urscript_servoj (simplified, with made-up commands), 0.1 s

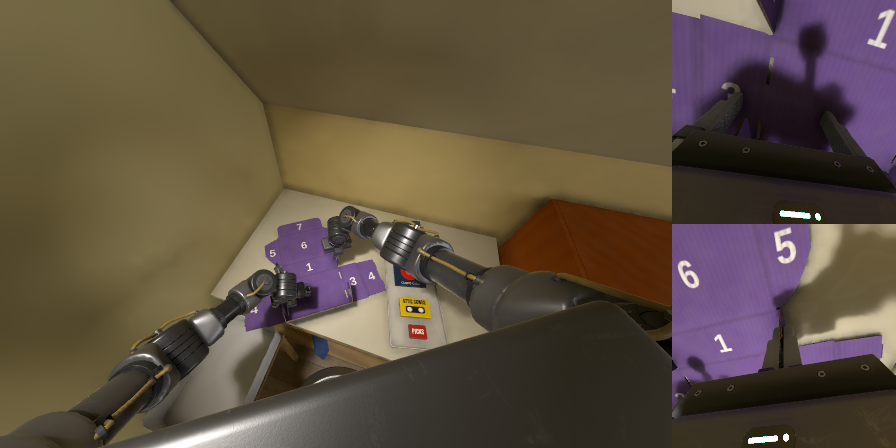R joints 48 2 -55 29 -45 -42 79, 609 -134 56, 17 0 -99, 4 -100 0, 2. L joints 32 8 -64 62 -41 -57 102, 474 69 17, 21 0 -98, 5 -100 1, 109. Torso joints 945. Base. Camera 121 -17 875, 61 -15 -78, -24 -97 0
right: servoj([0.8335, 0.0341, -0.9561, 0.4976, -0.7793, -0.7284, 1.3708])
right: rq_move(250)
left: servoj([0.5500, 0.1362, -1.1212, 1.0858, -0.7184, -0.9993, 1.7735])
left: rq_move(1)
set_torso([0.945])
set_base([0.000, 0.000, 0.0000])

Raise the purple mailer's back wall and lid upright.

right: servoj([0.7677, 0.1606, -1.0215, 0.8567, -0.9014, -0.8202, 1.6223])
right: rq_move(253)
left: servoj([0.5541, 0.1276, -1.1505, 1.0431, -0.6729, -0.9686, 1.7494])
set_base([0.000, 0.000, 0.0002])
